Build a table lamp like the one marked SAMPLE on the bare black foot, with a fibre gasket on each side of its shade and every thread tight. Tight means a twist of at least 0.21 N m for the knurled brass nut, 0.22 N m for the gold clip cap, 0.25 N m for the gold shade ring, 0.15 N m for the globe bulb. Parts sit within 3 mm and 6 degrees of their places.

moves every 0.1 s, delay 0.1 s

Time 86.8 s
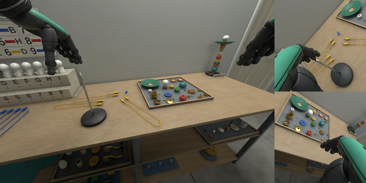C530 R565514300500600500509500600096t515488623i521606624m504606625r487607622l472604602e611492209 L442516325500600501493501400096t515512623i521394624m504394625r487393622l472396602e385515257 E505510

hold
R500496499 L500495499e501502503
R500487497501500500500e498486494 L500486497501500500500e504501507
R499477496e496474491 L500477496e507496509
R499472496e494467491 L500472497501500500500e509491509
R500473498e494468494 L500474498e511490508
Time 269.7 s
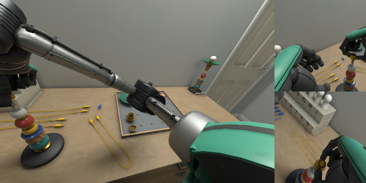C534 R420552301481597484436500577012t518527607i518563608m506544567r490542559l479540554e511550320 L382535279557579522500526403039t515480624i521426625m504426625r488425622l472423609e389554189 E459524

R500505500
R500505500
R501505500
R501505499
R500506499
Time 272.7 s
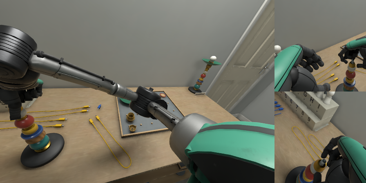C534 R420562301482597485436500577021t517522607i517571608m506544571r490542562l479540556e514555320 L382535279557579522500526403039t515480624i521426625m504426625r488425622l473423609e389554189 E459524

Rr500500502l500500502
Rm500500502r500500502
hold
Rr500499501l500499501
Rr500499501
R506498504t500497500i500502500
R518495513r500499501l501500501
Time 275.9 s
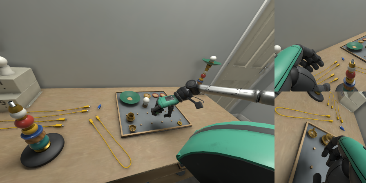C534 R547597342495600497400495496024t517519607i517574608m506544574r490540566l479539560e611518282 L382535279557579522500526403039t515480624i521426625m504426625r488425622l473423609e389554189 E459524

R551516509502489498500
R551516509502489498500
R551515509502489498500
R546514508501490498500
R537512506501491498500
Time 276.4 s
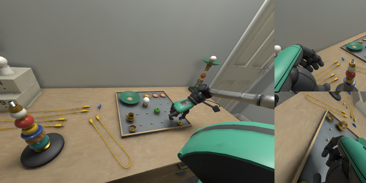C534 R575605346498600500403498476024t517519607i517574608m506544574r490540566l479539560e611522283 L382535279557579522500526403039t515480624i521426625m504426625r488425622l472423609e389554189 E459524

R524508504501494498500
R511503502
hold
hold
hold
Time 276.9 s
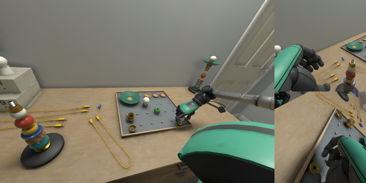C534 R584608348500600500405500469024t517519607i517574608m506544574r490540566l479539560e610524286 L382535279557579522500526403039t515480624i521426625m504426625r488425622l473423609e389554189 E459524

R499509501
R498518502
R499520502
R500515501
R500507500
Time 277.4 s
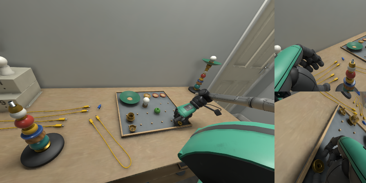C534 R583614348500600500405500469024t517519607i517574608m506544574r490540566l479539560e609526288 L382535279557579522500526403039t515480624i521426625m504426625r488425622l472423609e389554189 E459524

hold
hold
R500500500
Rt500503500i500497500
R500501500t500506500i500495500
R500502500i500495500
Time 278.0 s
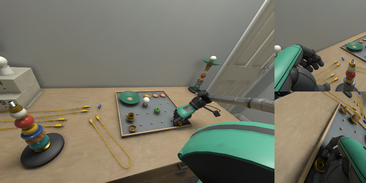C534 R583616348500600500405500469022t517521607i517572608m506544574r490540566l479539560e609526289 L382535279557579522500526403039t515480624i521426625m504426625r488425622l472423609e389554189 E459524

Ri501495500
Ri501495500
Rt501502500i501495500
Rt501502500i501495500
Rt500500499i500499499
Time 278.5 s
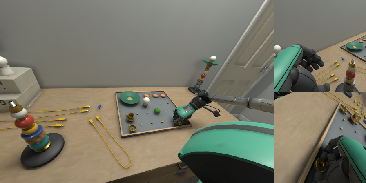C533 R583616349500600500405500469014t517525607i518565608m506544574r490540566l479539560e609526289 L382535279557579522500526403039t515480624i521426625m504426625r488425622l473423609e389554189 E459524

Rt500502499i500498499m500500498r500500499l500500499
Rt500505498i500496498m500500497r500500497l500500497
Rt500504499m500500497
Rt500505499i501494498m500500497r500500497l501500497
R500498499m500500497r500500497l501501498
R500488499m500500497l501501498
R499474499m500500497r500500497l500500498
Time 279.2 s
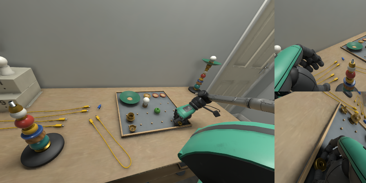C534 R583615348500600500405500469012t517527607i518565608m506544569r490540561l479540556e609526288 L382535279557579522500526403039t515480624i521426625m504426625r488425622l473423609e389554189 E459524

R494460498
R489451496500501500500m500500497r500501497l500500498
R486448495
R484449494499501500500m500500497r500501498l500501498
R478452493499502500500
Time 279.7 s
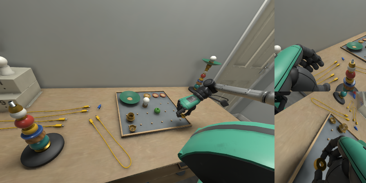C534 R579595347500600501405500470012t517527607i518565608m506544565r490540558l479540553e611520281 L382535279557579522500526403039t515480624i521426625m504426625r488425622l473423609e389554189 E459524

R471457491499503500500
R463465488500504500500m500501499r500501499l500501499
R457473486500504500500
R453481485499504500500
R451487485499505501500r499502499
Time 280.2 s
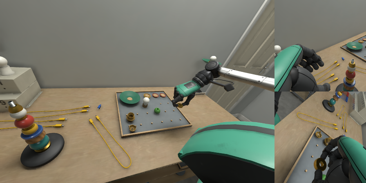C534 R559573341501600500403501476013t517527607i518565608m506545563r490542556l478542551e612515275 L382535279557579522500526403039t515480624i521426625m504426625r488425622l473423609e389554189 E459524

R449490485500505501500e497494504
R449491484500505501500
R449492484500505501500
R449492484500505501500
R449492485500505500500
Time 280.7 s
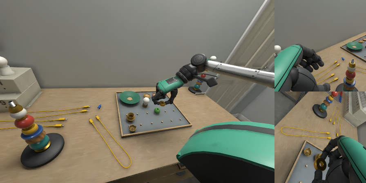C533 R531568333500600500401500485013t517527607i518565608m506545563r490543556l478542551e610513280 L382535279557579522500526403039t515480624i521426625m504426625r488425622l473423609e389554189 E459524

R449492485500505500500
R448492485500505501500
R449492485501505501500e485509534
R450492486501505501500e481518539
R452493486500504501500
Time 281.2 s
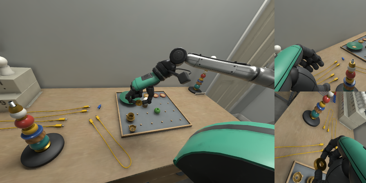C533 R507564326501600500400501493013t517527607i518565608m506545563r490543556l478542551e604516293 L382535279557579522500526403039t515480624i521426625m504426625r488425622l473423609e389554189 E459524

R460494489500504501500
R469494494500504502500e462577541
R473494495500504502500e458560530
R470493492501503500500
R462493488501504500500
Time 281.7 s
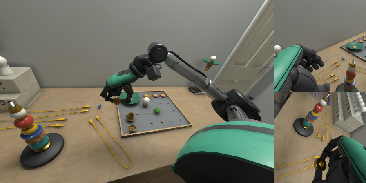C534 R486561320500600499400500499013t517527607i518565608m506545563r490543556l478542551e587546315 L382535279557579521500526403039t515480624i521426625m504426625r488425622l473423609e389554189 E459524

R453492485501504500500
R448491484501504500500
R448491485500505500500
R448491484500505501500
R449491484501505501500
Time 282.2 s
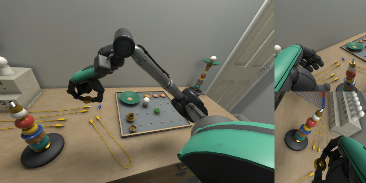C534 R462557313501600499400501507013t517527607i518565608m506545563r490543556l478542551e554556326 L382535279557579521500526403039t515480624i521426625m504426625r488425622l473423609e389554189 E459524

R449492484501505501500
R449492485500505500500
R448492485500504501500
R450492485500504501500
R458493487500504501500
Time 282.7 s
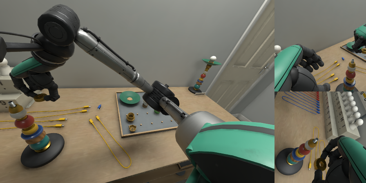C533 R431552304501600500401501517013t517527607i518565608m506545563r490543556l478542551e518549324 L382535279557579521500526403039t515480624i521426625m504426625r488425622l473423609e389554189 E459524

R468495491500503501500
R483498496
hold
hold
hold
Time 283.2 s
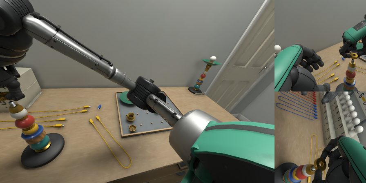C533 R420551301500600500402500520013t517527607i518565608m506545563r490543556l478542551e511547321 L382535279557579522500526403039t515480624i521426625m504426625r488425622l472423609e389554189 E459524

R500500500
hold
R500501500
R500503500
R501505501
